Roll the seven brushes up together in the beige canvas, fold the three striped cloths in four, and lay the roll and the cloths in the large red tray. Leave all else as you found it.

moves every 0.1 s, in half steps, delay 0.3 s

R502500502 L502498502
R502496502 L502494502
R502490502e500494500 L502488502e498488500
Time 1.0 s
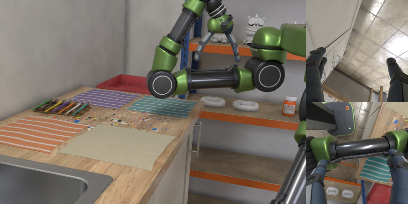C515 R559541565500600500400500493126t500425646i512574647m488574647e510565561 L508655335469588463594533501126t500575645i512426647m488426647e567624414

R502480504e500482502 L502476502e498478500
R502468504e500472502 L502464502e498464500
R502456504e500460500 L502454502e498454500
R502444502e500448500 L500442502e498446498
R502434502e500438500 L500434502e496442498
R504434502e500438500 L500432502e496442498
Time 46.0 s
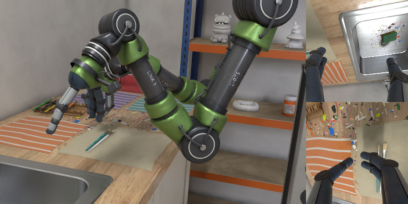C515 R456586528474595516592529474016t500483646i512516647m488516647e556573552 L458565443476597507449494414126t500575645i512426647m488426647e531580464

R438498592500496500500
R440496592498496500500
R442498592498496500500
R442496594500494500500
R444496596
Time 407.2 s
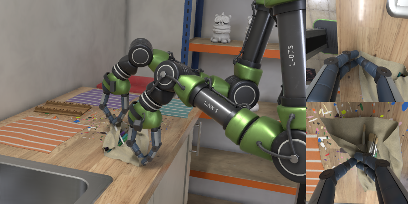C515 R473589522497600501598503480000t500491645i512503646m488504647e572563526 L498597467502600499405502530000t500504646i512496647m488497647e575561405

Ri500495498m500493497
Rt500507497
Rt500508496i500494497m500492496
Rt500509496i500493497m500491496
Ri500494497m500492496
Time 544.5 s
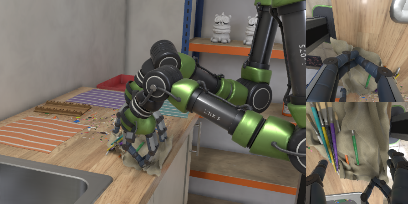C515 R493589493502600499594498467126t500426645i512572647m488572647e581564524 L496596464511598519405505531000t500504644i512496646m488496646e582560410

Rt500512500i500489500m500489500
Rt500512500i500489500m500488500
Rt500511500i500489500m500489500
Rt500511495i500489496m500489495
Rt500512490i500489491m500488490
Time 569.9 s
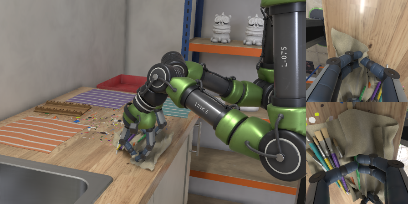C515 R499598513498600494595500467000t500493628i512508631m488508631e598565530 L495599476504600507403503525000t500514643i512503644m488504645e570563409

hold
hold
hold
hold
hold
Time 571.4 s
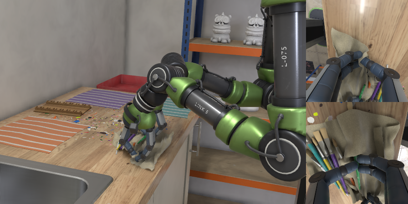C515 R499599513499600496595500467000t500493628i512508631m488508631e598565530 L495599476504600507403503525000t500514643i512503644m488504645e570563409

R502510498
hold
hold
hold
hold
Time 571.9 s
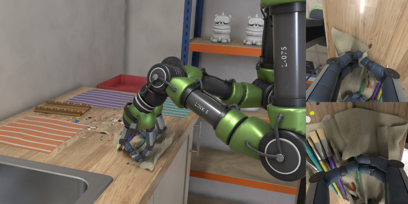C515 R499602513500600499595500467000t500493628i512508631m488508631e597565530 L495599476504600507403503525000t500514643i512503644m488504645e570563409

hold
Rt500506496i500493496
Rt500502498i500497497m500498497
Rt500494501i500504499m500504499
Rt500491501i500507499m500507499
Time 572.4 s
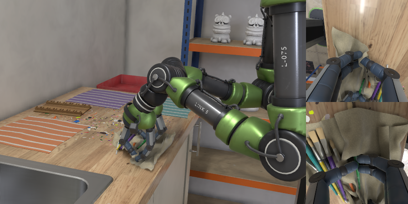C515 R499602513500600500595500467000t500493628i512508631m488508631e597565530 L495599476504600507403503525000t500514643i512503644m488504645e570563409

Rt500490502i500508500m500507500
Rt500494501i500505500
hold
hold
hold
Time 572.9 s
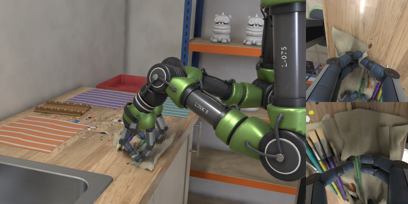C515 R499602513500600500595500467013t500484629i512515630m488514630e597565530 L495599476504600507403503525000t500514643i512503644m488504645e570563409

hold
hold
hold
R500496494
R497492486
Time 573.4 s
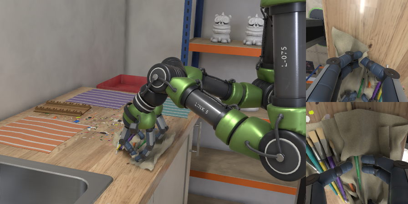C515 R499602513500600500595500467016t500483630i512516630m488516631e597565530 L495599476504600507403503525000t500514643i512503644m488504645e570563409

R494490476
R492490470
R490492465
R489494463
R491496462
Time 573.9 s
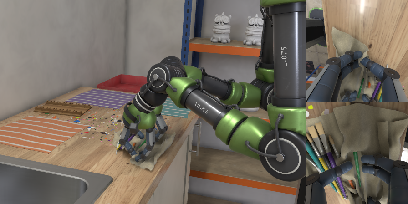C515 R499601511500600500595500467016t500483630i512516630m488516631e596565530 L495599476504600507403503525000t500514643i512503644m488504645e570563409

R492496466
R492498472
R494498476
hold
hold
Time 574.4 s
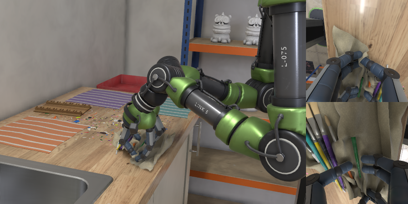C515 R496600503500600500595500467016t500483630i512516630m488516631e591565529 L495599476504600507403503525000t500514643i512503644m488504645e570563409

hold
hold
hold
hold
hold
hold
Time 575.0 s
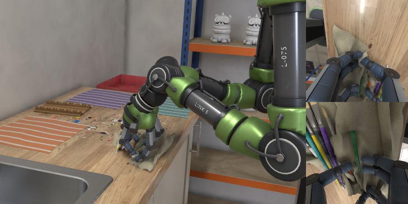C515 R496600501500600500595500467016t500483630i512516630m488516631e590565528 L495599476504600507403503525000t500514643i512503644m488504645e570563409

hold
hold
hold
hold
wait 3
R506500500502498500500
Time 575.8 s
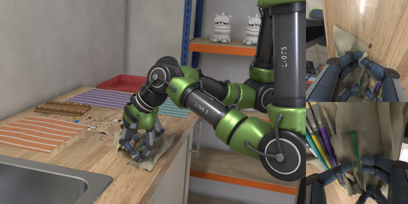C515 R496600501500600500595500467016t500483630i512516630m488516631e590565528 L495599476504600507403503525000t500514643i512503644m488504645e570563409

R510500501502494502500
R512502501502490504500
R512504501500488506500
R508508499500490504500
R506510500
R502510500
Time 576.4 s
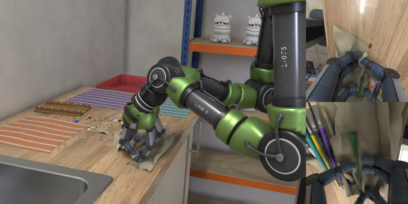C515 R497601501499600501595501470016t500483630i512516630m488516631e591565529 L495599476504600507403503525000t500514643i512503644m488504645e570563409

R502508500
hold
hold
hold
hold
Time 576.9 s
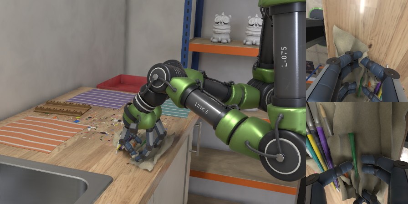C515 R497602501497600501597503474016t500483630i512516630m488516631e593565530 L495599476504600507403503525000t500514643i512503644m488504645e570563409

hold
hold
Rt500505500i500495500m500495500
hold
Rt500505500m500495500
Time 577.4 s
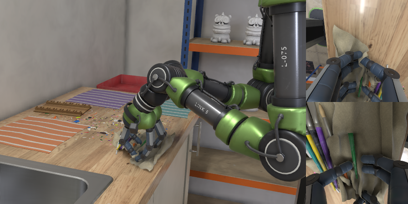C515 R497603501497600501597503474016t500483630i512516630m488516631e594565530 L495599476504600507403503525000t500514643i512503644m488504645e570563409

Rt500505500i500495500m500495500
Rt500505500i500495500m500495500
Rt500505500m500495500
Rt500499500i500495500m500494500
Ri500495500m500494500
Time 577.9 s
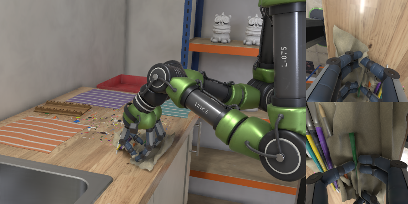C515 R497603501497600501597503474005t500488630i512511630m488511631e594565530 L495599476504600507403503525000t500514643i512503644m488504645e570563409

Ri500494500m500493499
Ri500494499
Rt500502499i500499499m500498498
Rt500505498i500498498m500497498
Rt500506497i500497498m500496497
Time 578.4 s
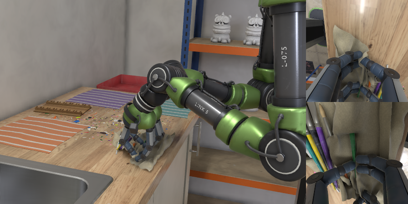C515 R498602501497600501597503474000t500488630i512506632m488505632e593565530 L495599476504600507403503525000t500514643i512503644m488504645e570563409

Ri500497498
hold
hold
hold
R502498500
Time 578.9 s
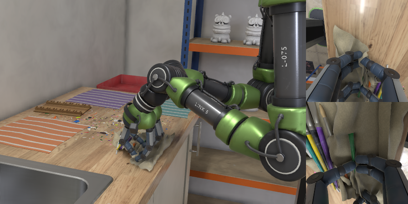C515 R497602501497600501597503474000t500489629i512505631m488504632e593565530 L495599476504600507403503525000t500514643i512503644m488504645e570563409

R500496500
R500492502
R500492502
hold
hold
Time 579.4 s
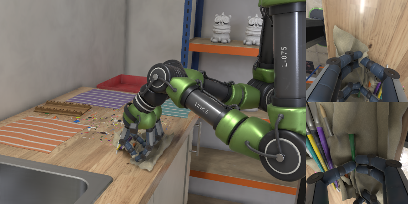C515 R497602501497600501597503474000t500489629i512505631m488504632e593565530 L495599476504600507403503525000t500514643i512503644m488504645e570563409

hold
hold
hold
hold
hold
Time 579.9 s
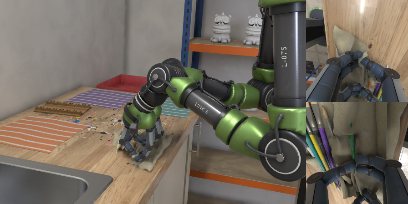C515 R497601502497600501597503474000t500489629i512505631m488504632e593565530 L495599476504600507403503525000t500514643i512503644m488504645e570563409

hold
hold
hold
hold
hold
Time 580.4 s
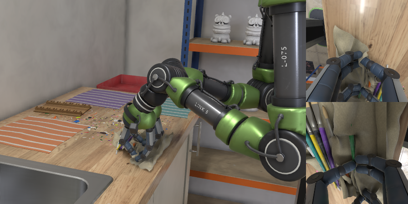C515 R497601502497600501597503474000t500489629i512505631m488504632e593565530 L495599476504600507403503525000t500514643i512503644m488504645e570563409

hold
hold
hold
hold
hold
hold
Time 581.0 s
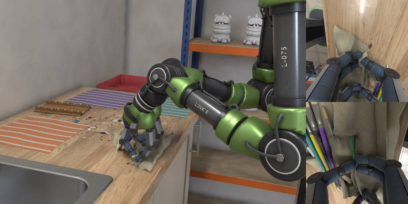C515 R497601502497600501597503474000t500489629i512505631m488504632e593565530 L495599476504600507403503525000t500514643i512503644m488504645e570563409

hold
hold
hold
hold
hold
hold
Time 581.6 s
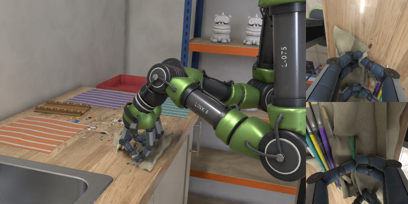C515 R497601502497600501597503474000t500489629i512505631m488504632e593565530 L495599476504600507403503525000t500514643i512503644m488504645e570563409

hold
hold
hold
hold
hold
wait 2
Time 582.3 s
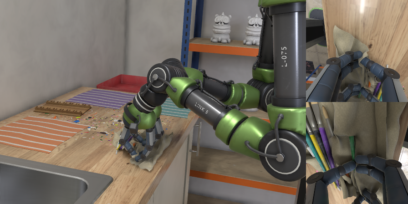C515 R497601502497600501597503474000t500489629i512505631m488504632e593565530 L495599476504600507403503525000t500514643i512503644m488504645e570563409

hold
hold
hold
hold
hold
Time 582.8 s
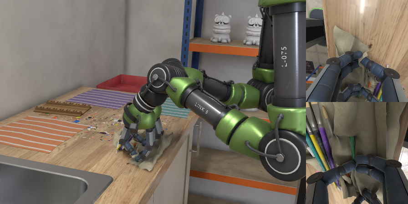C515 R497601502497600501597503474000t500489629i512505631m488504632e593565530 L495599476504600507403503525000t500514643i512503644m488504645e570563409

hold
Rt500501499i500501499m500501498
Rt500497500i500506500m500507499
Rt500494500i500510499m500511499
Ri500509500m500510500
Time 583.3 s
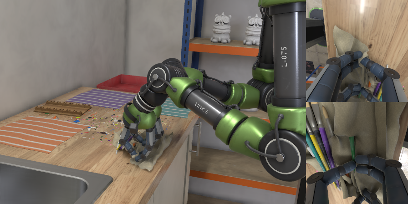C515 R497601502497600501597503474000t500489629i512505631m488504632e593565530 L495599476504600507403503525000t500514643i512503644m488504645e570563409

hold
hold
hold
hold
hold
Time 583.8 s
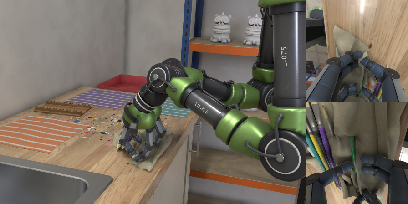C515 R497601502497600501597503474014t500484629i512514630m488514630e593565530 L495599476504600507403503525000t500514643i512503644m488504645e570563409

hold
hold
hold
hold
hold
hold
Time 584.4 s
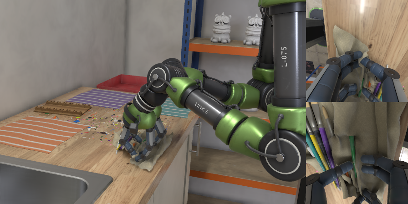C515 R497601502497600501597503474015t500483629i512515631m488515630e593565530 L495599476504600507403503525000t500514643i512503644m488504645e570563409

hold
hold
hold
hold
hold
hold
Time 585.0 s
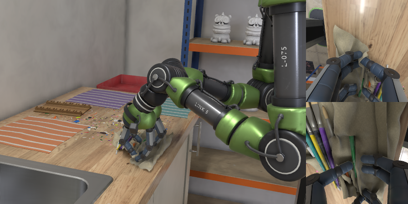C515 R497601502497600501597503474015t500483629i512515631m488515630e593565530 L495599476504600507403503525000t500514643i512503644m488504645e570563409

hold
hold
hold
hold
hold
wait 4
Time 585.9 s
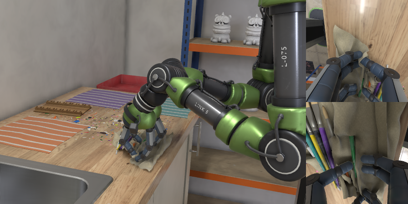C515 R497601502497600501597503474015t500483629i512515631m488515630e593565530 L495599476504600507403503525000t500514643i512503644m488504645e570563409

hold
hold
hold
hold
hold
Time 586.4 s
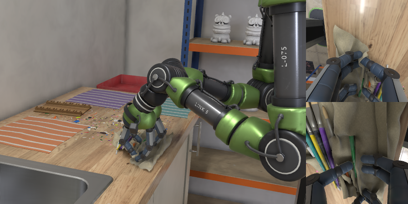C515 R497601502497600501597503474015t500483629i512515631m488515630e593565530 L495599476504600507403503525000t500514643i512503644m488504645e570563409

hold
hold
hold
hold
hold
hold
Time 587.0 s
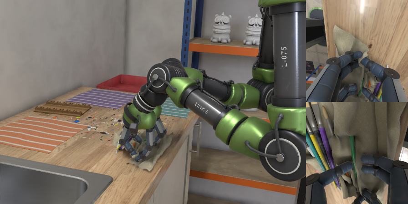C515 R497601502497600501597503474015t500483629i512515631m488515630e593565530 L495599476504600507403503525000t500514643i512503644m488504645e570563409

hold
hold
hold
hold
hold
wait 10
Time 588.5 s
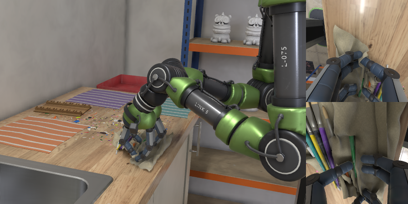C515 R497601502497600501597503474015t500483629i512515631m488515630e593565530 L495599476504600507403503525000t500514643i512503644m488504645e570563409

hold
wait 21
R502488500t500498500i500502500m500502500
R502478504
R505466514
R508464530
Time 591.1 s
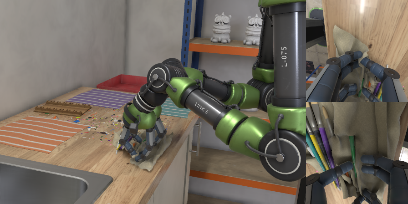C515 R497601502497600501597503474015t500483629i512515631m488515630e593565530 L495599476504600507403503525000t500514643i512503644m488504645e570563409

R516470555500502498500
R519480577500502496500
R524490593
R527496600500502496500
R529500602
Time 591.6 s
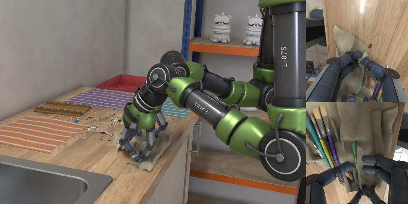C515 R498596506497600500597503474019t500481629i512517631m488517630e594565530 L495599476504600507403503525000t500514643i512503644m488504645e570563409

R529502602
R529508596
R526512586
R522524565
R515532543
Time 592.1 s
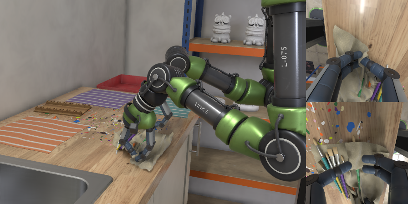C515 R503595526500600500596500473019t500481629i512517631m488517630e602564529 L495599476504600507403503525000t500514643i512503644m488504645e570563409

R509532521
R505526510
R502516504
hold
hold
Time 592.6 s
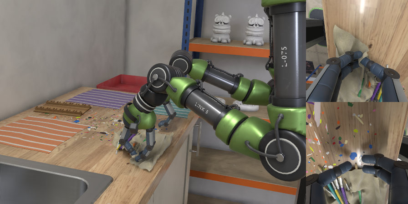C515 R507600539500600500596500473019t500481629i512517631m488517630e608563527 L495599476504600507403503525000t500514643i512503644m488504645e570563409

hold
hold
hold
hold
hold
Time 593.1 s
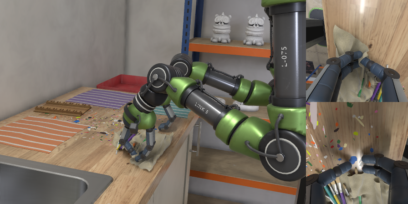C515 R507602539500600500596500473019t500481629i512517631m488517630e608563526 L495599476504600507403503525000t500514643i512503644m488504645e570563409

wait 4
R500502498
R498506496
R495506490
R495504486
R495500480
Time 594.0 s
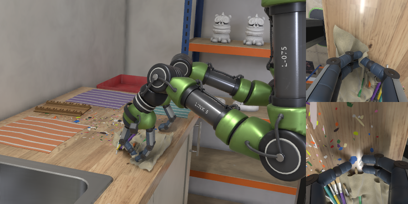C515 R507602539500600500596500473019t500481629i512517631m488517630e608563526 L495599476504600507403503525000t500514643i512503644m488504645e570563409

R495500478
R495500478
R495500478
R495500478
R494498476
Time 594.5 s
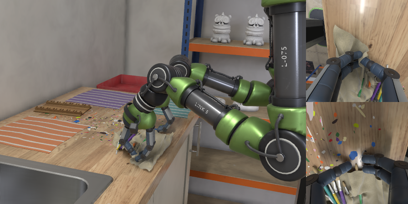C515 R506603537500600500596500473019t500481629i512517631m488517630e607563527 L495599476504600507403503525000t500514643i512503644m488504645e570563409

R496498476
R496498476
R497500482
R497500484
hold
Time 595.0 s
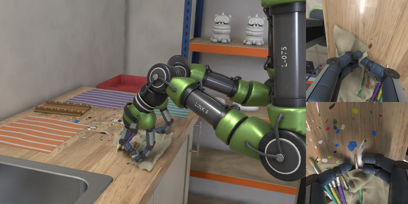C515 R504603532500600500596500473019t500481629i512517631m488517630e606563528 L495599476504600507403503525000t500514643i512503644m488504645e570563409

hold
hold
hold
R500498494
R499498490
